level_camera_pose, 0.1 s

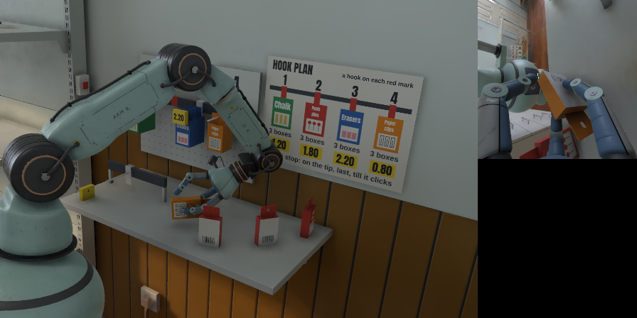R -105 556 1171, -81 57 -12, 57 82 4, 39, tips 0 -45 147, 18 8 150, -17 7 150. Base. Camera 626, 2 34 94, 100 -6 0
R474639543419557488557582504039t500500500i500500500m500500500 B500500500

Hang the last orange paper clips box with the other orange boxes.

R473638543428568487568573498024i490498497m511499496
